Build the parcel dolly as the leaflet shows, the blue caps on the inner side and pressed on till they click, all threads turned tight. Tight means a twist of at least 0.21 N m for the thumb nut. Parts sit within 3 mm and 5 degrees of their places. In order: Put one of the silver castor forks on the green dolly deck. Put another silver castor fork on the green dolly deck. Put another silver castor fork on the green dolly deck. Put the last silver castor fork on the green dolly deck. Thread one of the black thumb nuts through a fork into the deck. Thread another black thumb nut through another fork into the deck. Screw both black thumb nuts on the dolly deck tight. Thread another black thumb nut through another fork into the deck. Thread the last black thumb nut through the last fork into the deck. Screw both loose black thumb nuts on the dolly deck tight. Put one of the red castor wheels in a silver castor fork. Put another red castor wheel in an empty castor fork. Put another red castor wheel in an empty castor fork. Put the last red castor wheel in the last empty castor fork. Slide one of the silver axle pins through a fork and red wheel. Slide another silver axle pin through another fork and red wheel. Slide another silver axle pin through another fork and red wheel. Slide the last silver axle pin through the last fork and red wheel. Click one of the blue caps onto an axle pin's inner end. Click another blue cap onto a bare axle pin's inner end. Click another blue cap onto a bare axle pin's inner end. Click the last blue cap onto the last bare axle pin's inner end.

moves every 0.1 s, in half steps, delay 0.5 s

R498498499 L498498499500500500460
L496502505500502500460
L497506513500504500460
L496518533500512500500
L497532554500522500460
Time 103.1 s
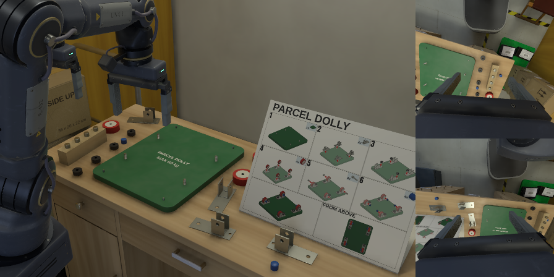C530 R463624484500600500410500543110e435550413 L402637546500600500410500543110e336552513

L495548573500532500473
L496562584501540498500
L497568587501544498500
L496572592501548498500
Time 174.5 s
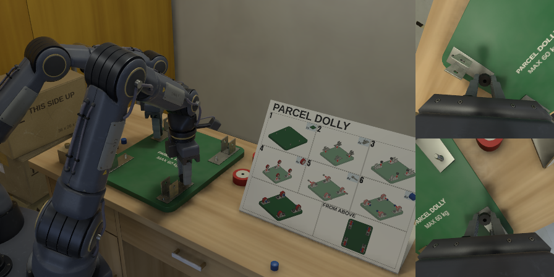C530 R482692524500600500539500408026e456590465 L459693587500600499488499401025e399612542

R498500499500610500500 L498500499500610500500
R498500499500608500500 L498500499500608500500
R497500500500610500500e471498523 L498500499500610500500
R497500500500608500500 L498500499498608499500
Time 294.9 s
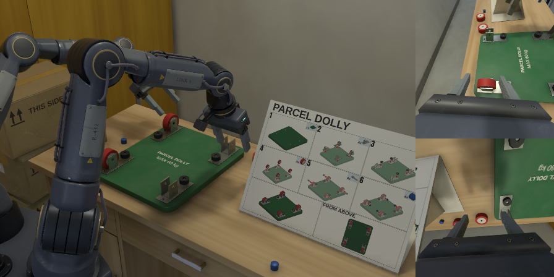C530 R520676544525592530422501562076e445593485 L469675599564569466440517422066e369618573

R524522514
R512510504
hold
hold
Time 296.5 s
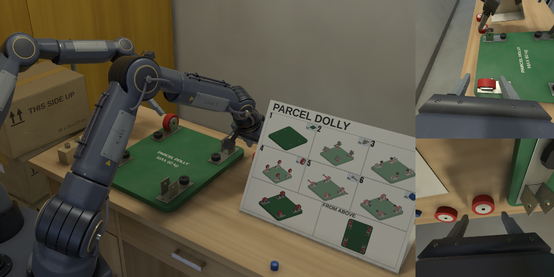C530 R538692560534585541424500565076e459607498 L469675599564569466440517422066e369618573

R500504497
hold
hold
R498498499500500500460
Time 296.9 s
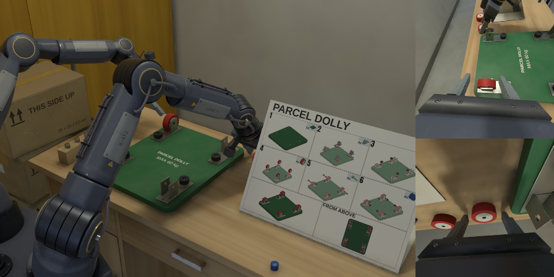C530 R539698560534585541424500565076e461609499 L469675599564569466440517422066e369618573

R498498499500500500460
R498498499500500500460
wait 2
R498498499500500500460
R498498499500500500490
R498498499500500500490
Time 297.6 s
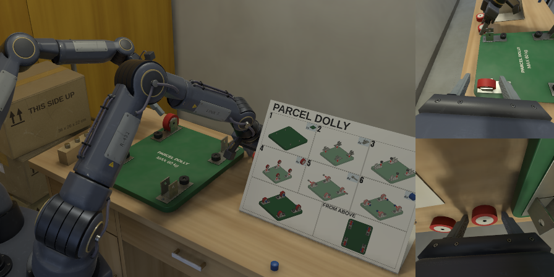C530 R539699560534585541424500565076e462609499 L469675599564569466440517422066e369618573

R498498499500500500490
hold
hold
hold
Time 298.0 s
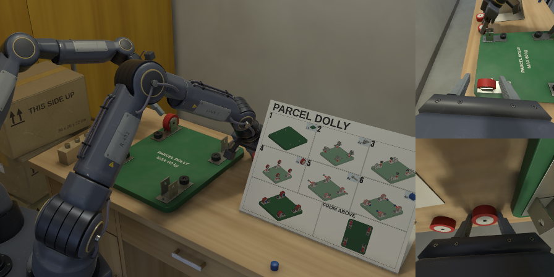C530 R539699560534585540424500565054e462609499 L469675599564569466440517422066e369618573

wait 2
R498490499
R498480499
R494462498503502503500
R484446495505506509500
R463438491508514522500
R447436486511522534500
R429444479515530548500e481468467
R419452470516534559500e486468460
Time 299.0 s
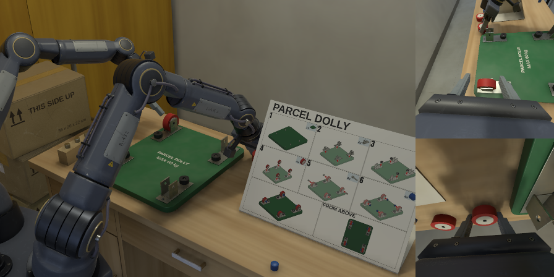C530 R539695560534585541424499565054e461608498 L469675599564569466440517422066e369618573

R414462464515536564500e493472458
R413466458510538567500
R413470455505538568500
R415470452500538567500
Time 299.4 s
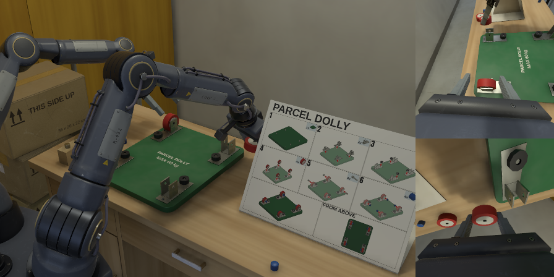C530 R529683557520588544437477574054e456601492 L469675599564568466440517422066e369618573

R416472445496536569500
R418476442490534569500
R419480438486534571500
R420484436482532570500
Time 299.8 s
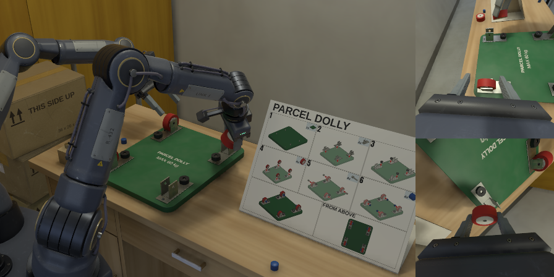C530 R511676549492587549476451583054e454595482 L469675599564568466440517422066e369618573

R426490433479530568500e502496481
R428494430475528567500e504498488
R432500428470524566500e509502495
R440508428470520560500e516506503
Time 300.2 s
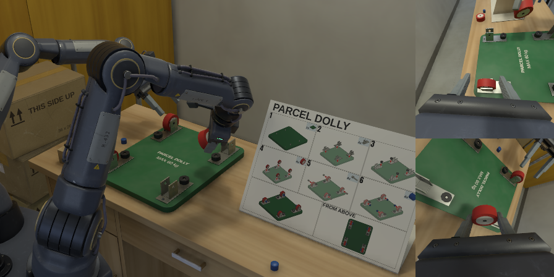C530 R494671538464579550522455586054e454591473 L469675599564568466440517422066e369618573

R452518438474514548500
R463522450480510538500
R476524466487506523500
R488522480
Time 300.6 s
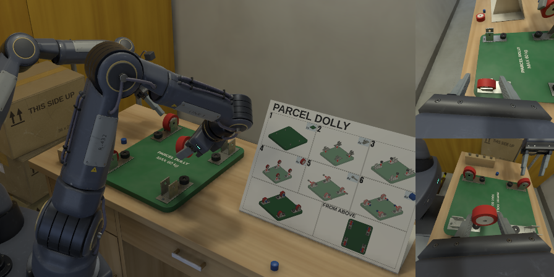C530 R480670524440564548554488584054e454590469 L469675599564568466440517422066e369618573

R493516492497500503500
R497508497
R498502499
hold
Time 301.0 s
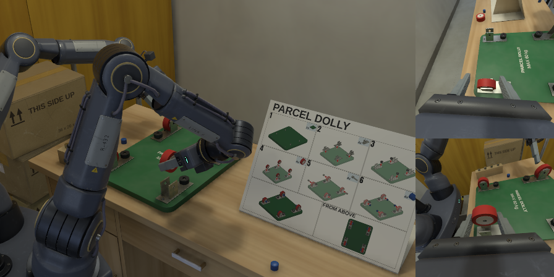C530 R472674514428552545560516578054e458592470 L469675599564569466440517422066e369618573

hold
hold
hold
hold
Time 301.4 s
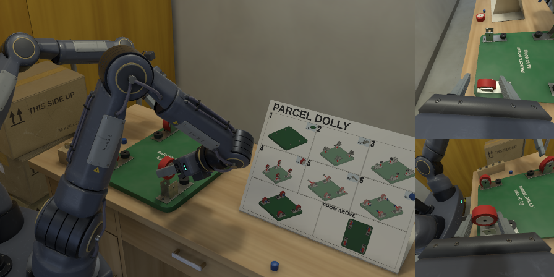C530 R472676513427552544560518578054e459593472 L469675599564569466440517422066e369618573

R498500499
hold
R500500497501500498500
R500500497
R500504497
R500508497
R500512497
R498512499
R498510499
R498506499
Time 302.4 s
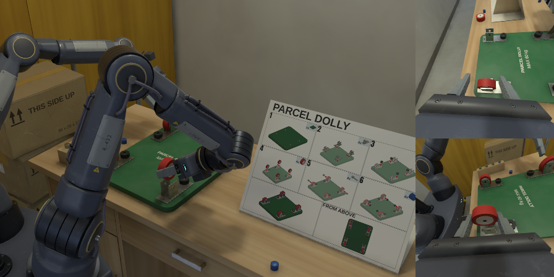C530 R472677513427552544560517578054e459593472 L469675599564569466440517422066e369618573

hold
hold
hold
R498502499
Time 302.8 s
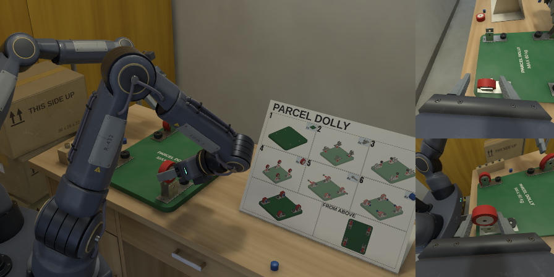C530 R472679513427552545560517578054e460594473 L469675599564569466440517422066e369618573

R498506499
R498512499
R498518499
R498524499
R498526499
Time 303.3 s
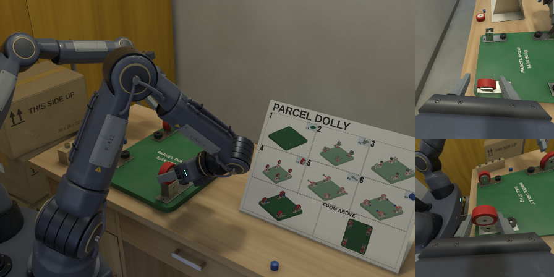C530 R472680512427552544560517578054e460594474 L469675599564569466440517422066e369618573

R498526499
R498522499
R498514499
R498508499
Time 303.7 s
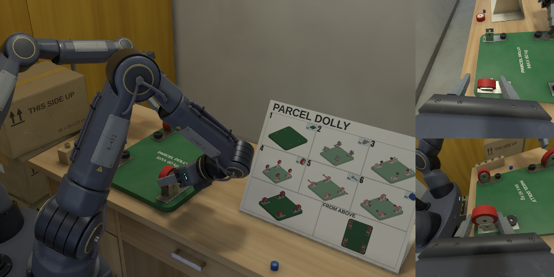C530 R472684512427552544560517578054e462596476 L469675599564569466440517422066e369618573

hold
hold
hold
R498498499500500500512
